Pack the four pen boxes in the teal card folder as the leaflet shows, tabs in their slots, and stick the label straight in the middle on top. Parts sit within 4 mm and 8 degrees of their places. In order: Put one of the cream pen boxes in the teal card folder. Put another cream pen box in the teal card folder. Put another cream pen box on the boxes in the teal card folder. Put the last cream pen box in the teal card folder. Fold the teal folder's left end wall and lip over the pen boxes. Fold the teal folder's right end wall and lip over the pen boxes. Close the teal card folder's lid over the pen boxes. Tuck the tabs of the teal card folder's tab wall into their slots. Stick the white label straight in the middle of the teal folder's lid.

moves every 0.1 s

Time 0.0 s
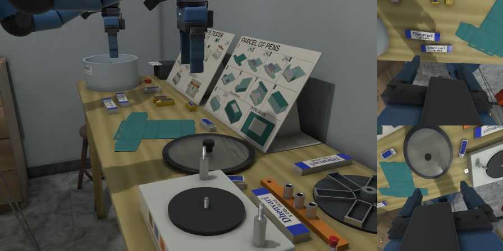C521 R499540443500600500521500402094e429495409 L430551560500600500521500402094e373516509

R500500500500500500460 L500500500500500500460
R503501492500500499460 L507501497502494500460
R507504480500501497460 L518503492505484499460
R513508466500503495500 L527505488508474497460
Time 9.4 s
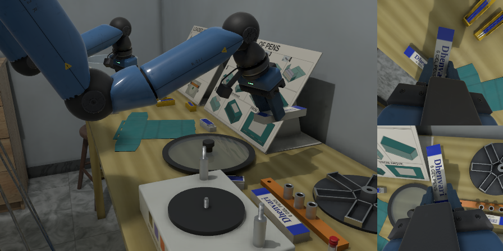C521 R545568442540587529561498421033e451544399 L439584561498598520577514438033e380544498

R442497513499484502500 L510498476493540503500
R442499513499483502500 L511498476493540502500
R441500513500482502500 L511499476494540501500
R441500513501482502500 L511499476495540500500
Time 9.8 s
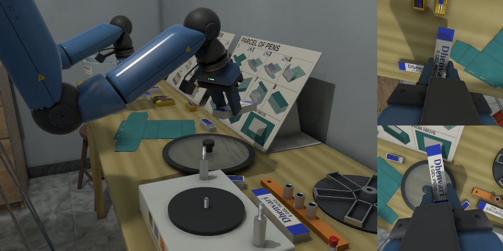C521 R519567448529588537579499439033e436549396 L443584550504599509526508404033e380544496

R441500513501483501500 L510499476495540499500
R441501513501483501500 L510499476496541498500
R441501513502483501500 L511498476497541496500
R442500513502483501500 L511498475497540495500
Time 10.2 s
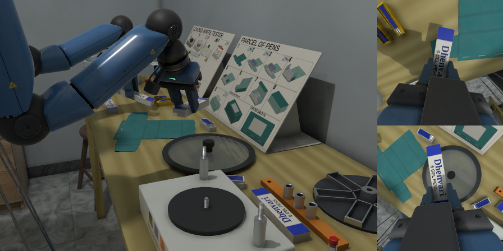C521 R493567454518588544592501461033e422552390 L448583539510600499464502407033e380545494

R442501513503484500500 L511499475497540495500
R442502513503484500500 L511499474498540494500
R442505513504485500500 L512498473499539492500
R443509512504487499500 L513498471499539491500
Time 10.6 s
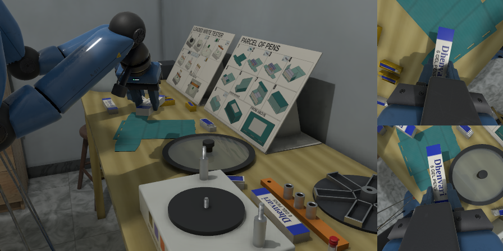C521 R468568459507586551599501484033e410552381 L453583528515598488417506444033e380545492

R449519511504488499500 L514499470500538491500
R456528509503489500500 L514499470500535490500
R469529506503492500500 L511498475500527492500
R482524504502495500500 L508499482500518494500
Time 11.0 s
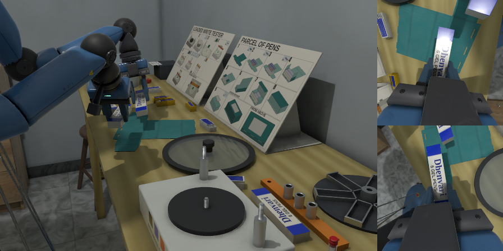C521 R449578463500584555600500499033e402549369 L459583515519596479402518492033e380546489

R492514502 L505499490500509497500
R497505501501499500500 L501500497500503499500
hold
hold
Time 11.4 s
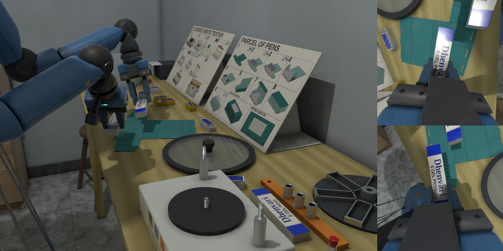C521 R447582464499583556600500501033e402549368 L460583513520595477402521501033e380546489

hold
L500499500
R500497500 L500497500
R500491500e500491500 L500491500e500491500
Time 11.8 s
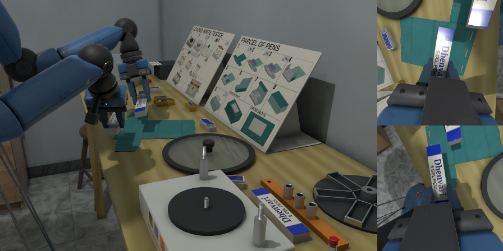C521 R447581464499583556600500501033e402549368 L460582513520595477402521500033e380546489

R500483500e500482500 L500483500e500482500
R500477499e500478500 L500477500e500478500
R499475499e501479501 L499474500e501479500
R499475500e501480501 L500475500e501479500
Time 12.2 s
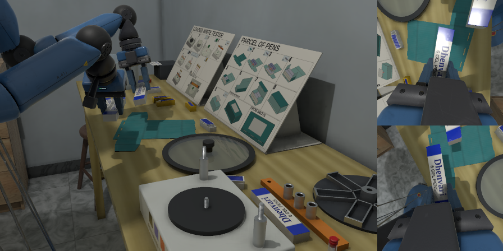C521 R447571464499583556600500501033e402540368 L460571513521595477402521500033e380537489

R500480500e501480500 L500480500e500480500
R500487500e499480499 L500487500e499481499
R500495500
hold
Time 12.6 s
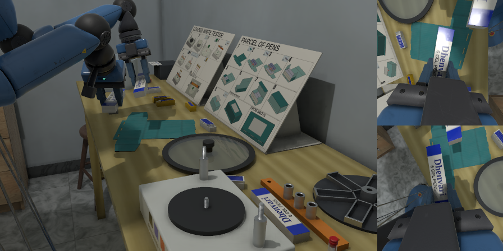C521 R447567464499583556600500501033e401533367 L460567513520595477402521500033e380530489

hold
hold
hold
R500510500 L499511499498500503500
R500523500 L498525498495500506500
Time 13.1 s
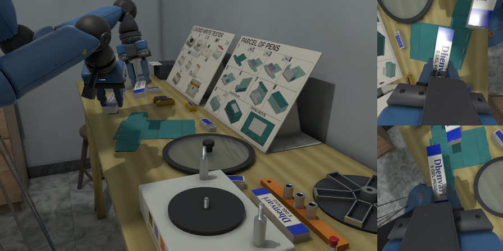C521 R447568464499583556600500501033e401533367 L460569512519595476402519500033e380530489

R500535500 L498536498492500510500
R500540500 L498541499491500513500
R500534499500500499500 L498535499493500511500
R500523499 L499524499496499506500
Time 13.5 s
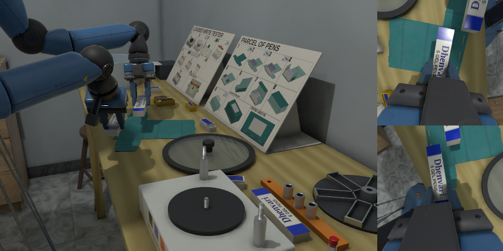C521 R447584464499583556600500501033e401533366 L459586512503593464400502499033e388526494

R500511499 L499511499498499503500
L498502499
hold
hold
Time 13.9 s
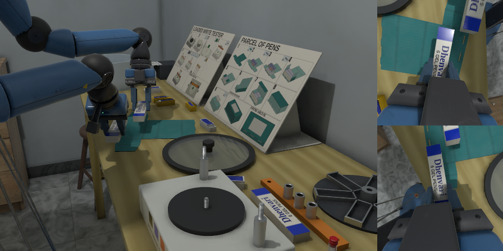C521 R447587464500583556600500501033e401533366 L459588511501593463400500498033e389525494

R500500500
hold
L501500500
L501500500
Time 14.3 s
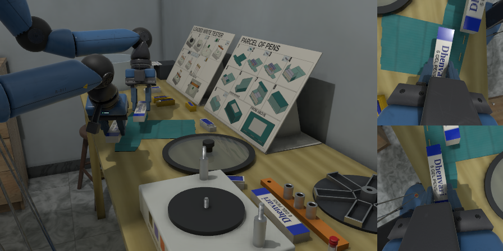C521 R447587464500583556600500501033e401533366 L459589512500593463400500498033e389525494

hold
hold
L500507495
L499515489500501500500
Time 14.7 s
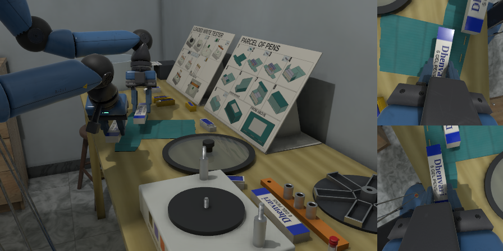C521 R447587464500583556600500501033e401533366 L459591510500593462400500498033e389525494

L498517487
L498516489500500499500
L499515493
L500512497500500500514
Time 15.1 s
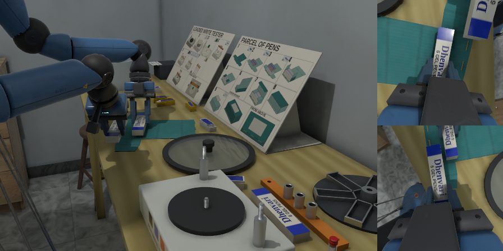C521 R447587464500583556600500501033e401533366 L458598506501593462400500499033e388526492

L500506500500500500505
hold
hold
L500497499
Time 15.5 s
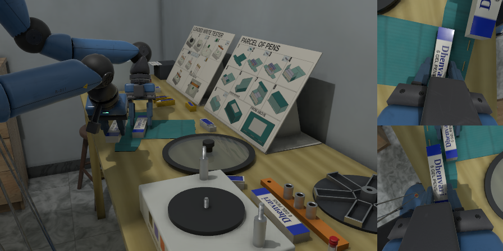C521 R447587464500583556600500501033e401533366 L458599506501593462400500499039e389526493

L500488500
R499500502 L499479504
R499500514 L495479518
R499501527 L490483533
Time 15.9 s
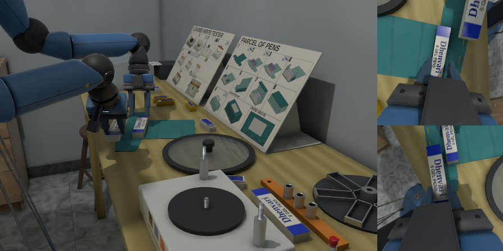C521 R447587468500583556600499501033e402533368 L457591511501593463400501499038e388526493

R499503541 L488488544
R498504550 L487491549
R498505550500500501500 L486492550
R498507545 L486492550
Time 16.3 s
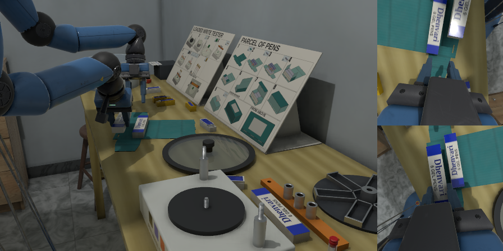C521 R446590489499583556600500501033e413536381 L451587533501593462400501499038e389523503

R499512535 L486492548
R499517523 L487491545
R500518511 L489493536
R500515503500500500515 L493495525
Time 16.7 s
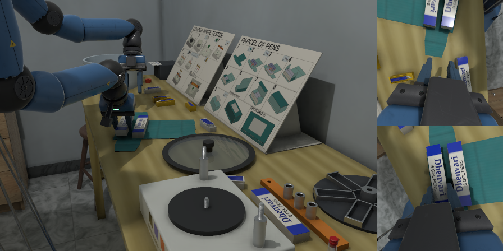C521 R446597498499583556600500501033e417536392 L446584551501592462400501499038e391516515

R500508500500500500505 L496497513
hold
hold
hold
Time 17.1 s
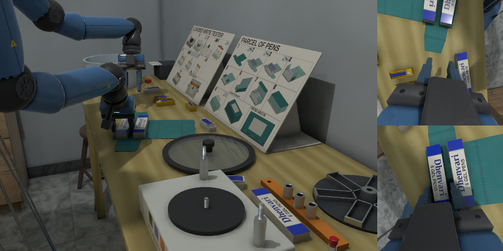C521 R446599498499583556600500501041e417536392 L445584553501593462400500499038e392514517

hold
hold
hold
R500489500500500500540
R501479501500500500540
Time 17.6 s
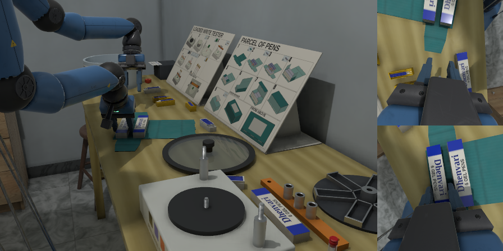C521 R446597498499583556600500501038e417536392 L446584553501593462400500499038e392514517

R506484507500500500540
R511493514500500500540
R514498517500500500540
R513500515500500500540
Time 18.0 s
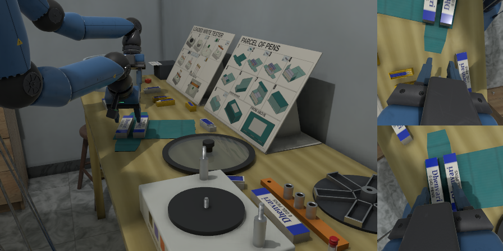C521 R450592503499583556600500501064e420535397 L445584553501593462400500499038e392514517

R507500509500500500530
R502499503
hold
hold
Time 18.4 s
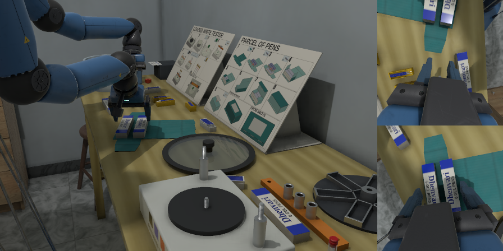C521 R452592506499583556600500501094e421535400 L446584553501593462400500499038e392514517

hold
R500501500
R500507500
R500512500
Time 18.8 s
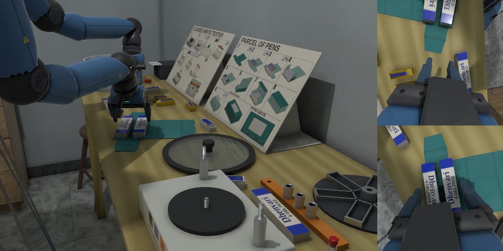C521 R452594506499583556600500501094e421535400 L446584553501593462400500499038e392514517

R499513500
R499511499
R500507499
hold
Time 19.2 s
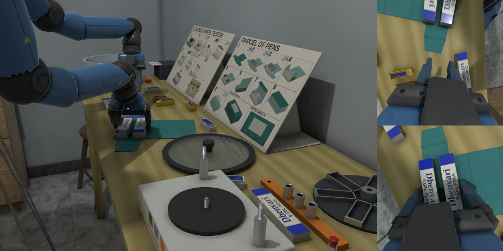C521 R452599505499583556600500501094e421535401 L445584553501593462400500499038e392514517

hold
R500499500500500500477
hold
R499500500
hold
R500500500
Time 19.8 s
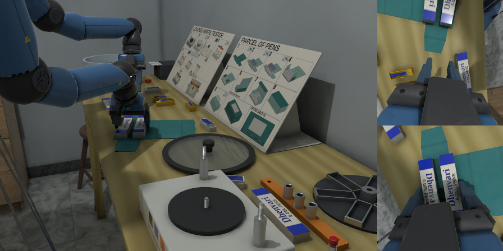C521 R452599505499583556600500501080e421535401 L445584553501593462400500499038e392514517

hold
hold
hold
R501500500500500500495 L491501505503497501512
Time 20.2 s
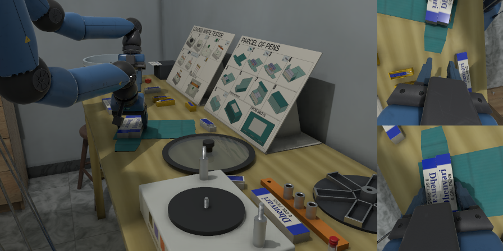C521 R452599506499583556600500501068e421535401 L445584553501593463400500498038e392514517

L480502511507494502500
L469504516511488503500
R500500500500500500512 L461505520515483504500
L459506521516482504500
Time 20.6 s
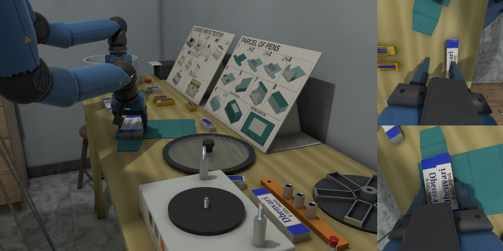C521 R452599506499583556600500501068e421535401 L431586561502598481403498478050e382523511

L462507520515483503500
L472509515512488502500
R500497500 L483510509507493501500
R501486499 L492506505503497500500
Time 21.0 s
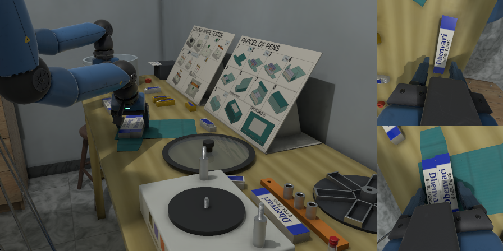C521 R452597505499583556600500501080e421535401 L420589567502600496408500462050e373528504

R503475495
R513474482499499499500
R524478467497498499464 L500500499
R533485459496497499500
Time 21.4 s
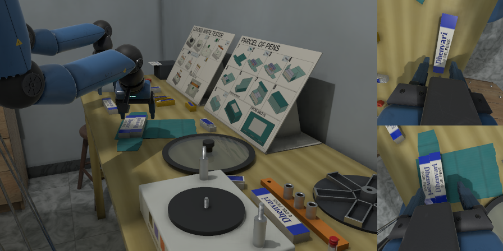C521 R460587495499584553600499504080e420536396 L420589567502600497407501462050e373528504

R540493457494496498500
R542496457493495498500
R543497458493495498500
R543498458493495498500
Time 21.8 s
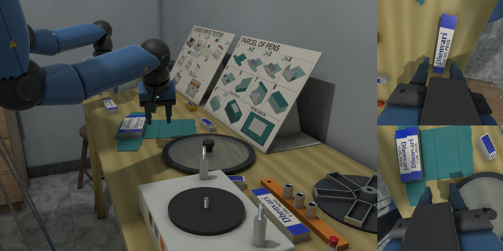C521 R478585476497589546599497511044e422536394 L420590567502600497407501462050e373528504

R543498457493495498500
R543498457493495498500
R543499457493496498500
R544499457493496498500
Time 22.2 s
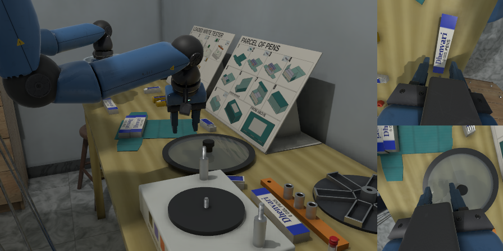C521 R497584457497593537598496519044e429535395 L420589567502600497407501462050e373528504

R543499456494496498500
R541500455494496499500
R540501454494497499500
R539500453495497499500
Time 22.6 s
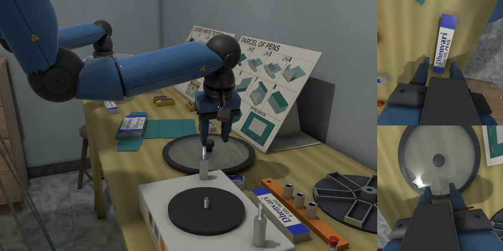C521 R515584438496596529597497524044e440532395 L420590567502600497407501462050e373528504

R537501451495497499500
R534501450496498499500
R532501449496499500500
R530502448496499500500
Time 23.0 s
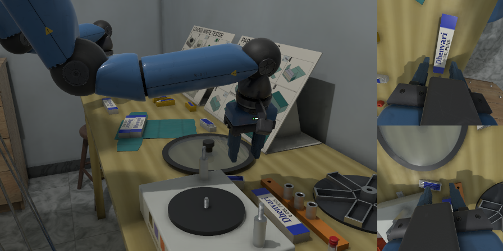C521 R529585415495597524596498527044e451528392 L420589567502600497407501462050e373528504

R527502446497498500500
R524502445498499500500
R522502445498500500500
R520504446498500500500
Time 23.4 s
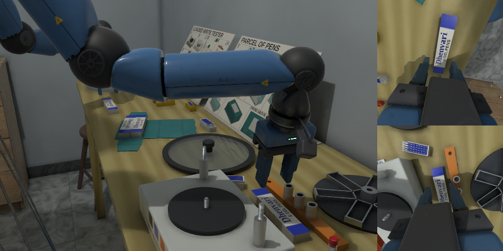C521 R540586391494598521596499529044e462523385 L420589567502600497407501462050e373528504

R518505448
R513507459499500500500
R507509472
R503506486499500500500
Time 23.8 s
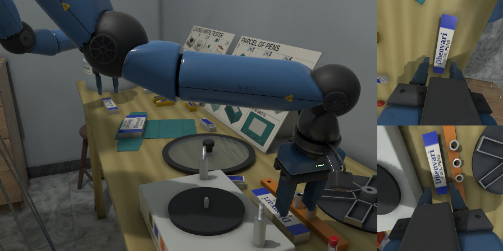C521 R544590375494598520596500529044e470517377 L420589567502600497407501462050e373528504

hold
hold
hold
hold
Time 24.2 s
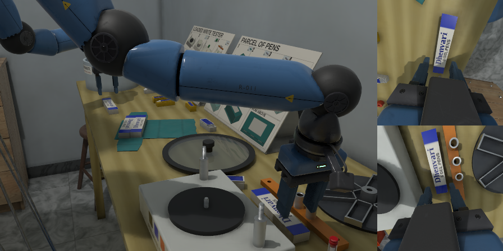C521 R545589375494598520596500529044e471516377 L420590567502600497407501462050e373528504

hold
hold
L499500499
hold
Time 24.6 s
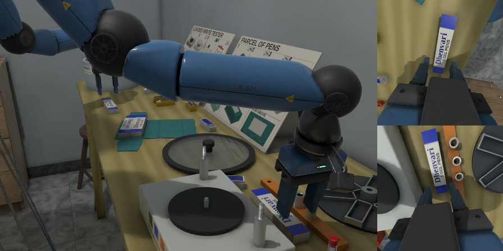C521 R545589375494598520596500529044e471516377 L420590567502600497407500462050e373528503

hold
hold
R498507505500499500500 L502510495
R497514510500497500500 L504521489500499501500
R497516511 L504524486
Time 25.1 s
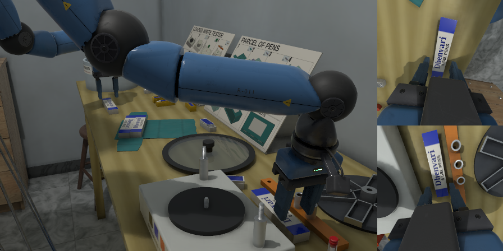C521 R544593377493598520595500531044e471517378 L420594565501600497408500462050e373529502

R497516509 L504520488
R497516508 L502512493
R498513506
R499507504
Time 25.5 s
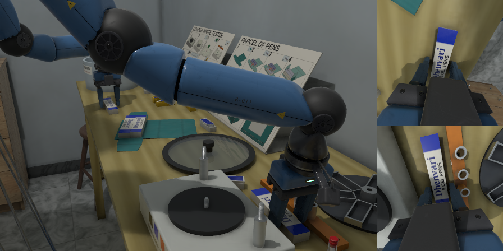C521 R543600381493598520595500531044e472516379 L421600561501600497408500461050e372529500

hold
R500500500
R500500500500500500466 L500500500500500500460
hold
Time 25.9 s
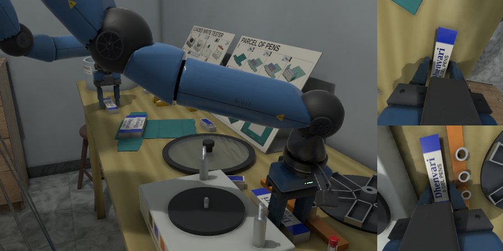C521 R543600381493598520595500531041e472516379 L421600561501600497408500461049e372529500

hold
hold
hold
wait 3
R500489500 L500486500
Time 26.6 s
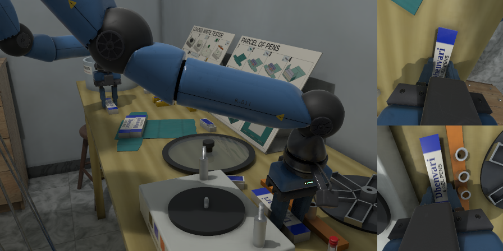C521 R543600381493598520595500531033e472516379 L421600561501600497408500461033e372529500

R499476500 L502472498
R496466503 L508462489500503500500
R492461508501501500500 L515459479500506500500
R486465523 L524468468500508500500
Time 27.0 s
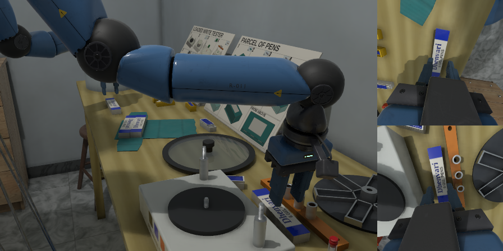C521 R541586383494598520595499531034e466521380 L425585557501600498406500465034e372530497

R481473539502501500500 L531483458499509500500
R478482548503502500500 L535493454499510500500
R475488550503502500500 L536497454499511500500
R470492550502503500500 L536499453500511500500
